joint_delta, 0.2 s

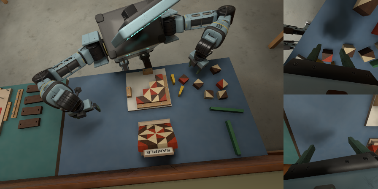R joints 142 67 -83 105 105 -112 41, 457 -382 171, -1 0 -100, 0 100 0, 110. L joints 149 74 -100 133 106 -95 -15, 370 316 87, -1 -2 -100, 96 29 -1, 61. Torso joints 313. Base. Camera 784 -106 937, -39 5 -92, 32 94 -9

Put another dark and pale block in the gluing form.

L495549504470482475615500 B500500500
